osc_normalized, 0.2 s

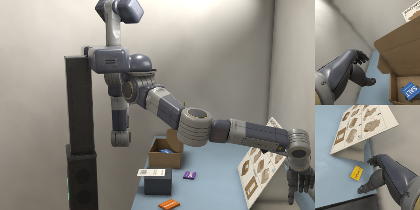R 532 -495 976, 0 0 -100, 76 65 0, 91, tips 15 -7 124, 21 100 125, 4 100 125, -12 101 122, -28 100 105. L 346 361 1119, 45 0 -89, -89 0 -45, 66, tips 15 -7 125, 21 -88 126, 4 -87 125, -12 -88 122, -27 -90 109. Base. Camera -200 -1357 1486, 28 94 -20, 96 -29 -1

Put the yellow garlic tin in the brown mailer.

[0.076, 0.059, -0.226, 0.001, 0.001, 0.007, -0.88, 0.000, 0.009, 0.000, 0.000, -0.009, 0.000, 0.000, -0.008, 0.000, 0.000, -0.010, 0.000, 0.000, 0.009, -0.003, 0.002, -0.001, -0.001, 0.000, 0.000, 0.000, -0.37, 0.000, 0.000, 0.000, 0.000, 0.000, 0.000, 0.000, 0.000, 0.000, 0.000, 0.000, 0.000, 0.000, 0.000, 0.000, 0.000, 0.000, 0.000]
